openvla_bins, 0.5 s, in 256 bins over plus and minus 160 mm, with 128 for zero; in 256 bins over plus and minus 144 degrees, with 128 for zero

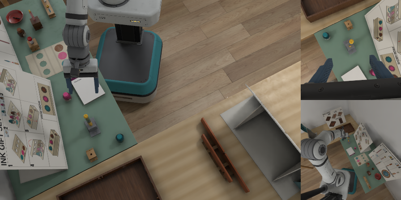R -240 -37 1057, -5 73 68, -99 3 -11, 80. Base. Camera 1206, 0 -38 -92

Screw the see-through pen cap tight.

done
